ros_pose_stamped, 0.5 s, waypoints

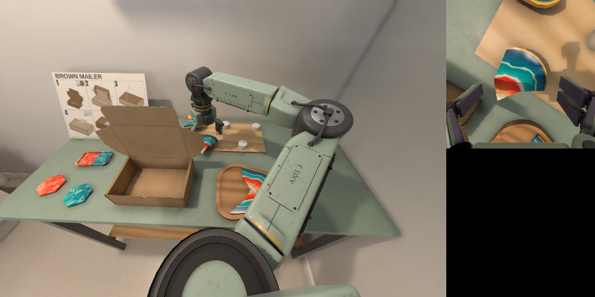R 722 3 71, 0 0 -100, 46 -89 0, 120. Base. Camera 235 -10 515, 68 -8 -73, -12 -99 0
pose: {position: {x: 0.7216, y: 0.0034, z: 0.0714}, orientation: {x: -0.972, y: -0.234, z: 0.002, w: 0.001}}
gripper: {position: 0.1200}
base: {forward: 0.0000, left: 0.0000, turn_left: 0.000}

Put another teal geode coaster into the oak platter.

pose: {position: {x: 0.7216, y: 0.0021, z: 0.0465}, orientation: {x: -0.972, y: -0.234, z: -0.001, w: 0.000}}
